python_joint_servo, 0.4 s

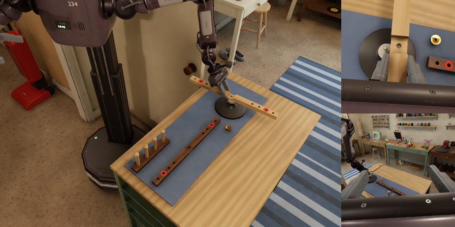R joints 44 44 -13 113 -65 36 -115, 444 -54 591, -3 100 -7, 100 3 5, 110. L joints 11 107 -116 100 34 -23 -36, 59 685 128, 27 52 -81, 89 -46 0, 31. Torso joints 913. Base. Camera 1090 529 1087, -66 -8 -74, -12 99 0
right.servo_j([0.760, 0.773, -0.222, 1.969, -1.128, 0.626, -2.011])
right.gripper.move(0.110)
left.servo_j([0.200, 1.867, -2.027, 1.744, 0.596, -0.397, -0.632])
left.gripper.move(0.031)
torso.move(0.913)
base.move(0.000, 0.000, 0.000)

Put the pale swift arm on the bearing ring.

left.servo_j([0.199, 1.865, -2.031, 1.742, 0.598, -0.407, -0.626])
left.gripper.move(0.000)
